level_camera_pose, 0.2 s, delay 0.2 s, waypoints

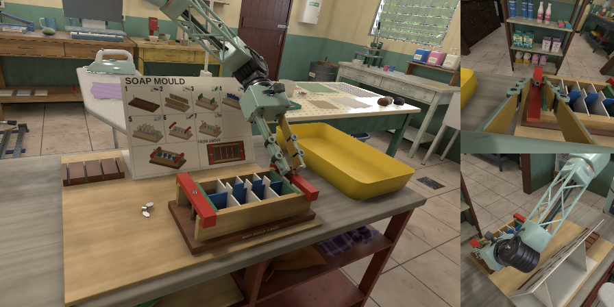R 211 352 684, 39 57 -72, -88 0 -47, 41. Camera 484, 6 45 89, 99 -13 0
R553588421539557428412500453041

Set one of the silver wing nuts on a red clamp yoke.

R553588421538558428412500453054
